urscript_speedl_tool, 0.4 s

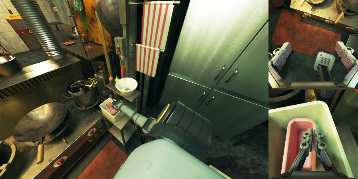R -226 731 570, -45 69 57, 79 0 62, 2. L -505 278 -134, -42 90 13, 32 2 95, 106. Camera 823, 0 68 73, 100 0 0

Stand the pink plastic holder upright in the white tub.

speedl(in_tool([-0.006, 0.000, 0.006, 0.00, 0.00, 0.00]), a=5) # right
rq_move(255) # right
speedl(in_tool([0.000, -0.001, 0.000, 0.00, 0.00, 0.00]), a=5) # left
rq_move(0) # left
